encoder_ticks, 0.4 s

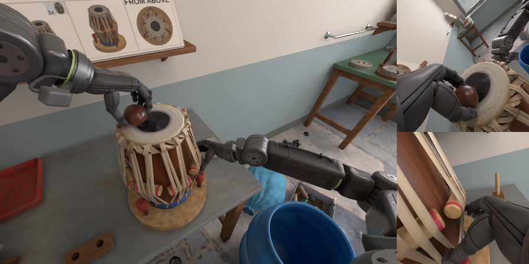R joints 36 59 -53 121 68 -29 61, 466 -85 848, -11 81 -57, 99 14 1, 81, tips 13 -11 103, 18 89 104, 3 90 105, -10 90 102, -24 88 85. L joints 89 40 -56 116 90 -76 18, 446 37 1071, 8 -12 -99, -50 85 -14, 42, tips 12 -10 104, 18 -63 105, 4 -66 105, -11 -60 102, -23 -60 92. Torso joints 613. Base. Head -14 43. Camera 133 -21 1289, 71 -18 -68, -24 -97 0
2462,2723,1442,3420,2826,1718,2741,81,13,-11,103,18,89,104,3,90,105,-10,90,102,-24,88,85,3055,2504,1407,3372,3072,1178,2251,42,12,-10,104,18,-63,105,4,-66,105,-11,-60,102,-23,-60,92,613,0,0,2048,1888,2536

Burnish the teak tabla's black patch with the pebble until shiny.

2463,2722,1442,3420,2824,1716,2742,81,13,-11,103,18,89,104,3,89,106,-10,90,102,-24,88,86,3061,2444,1384,3319,3042,1182,2252,27,15,-45,94,17,-47,101,4,-53,101,-10,-56,101,-23,-60,92,613,0,0,2048,1888,2535
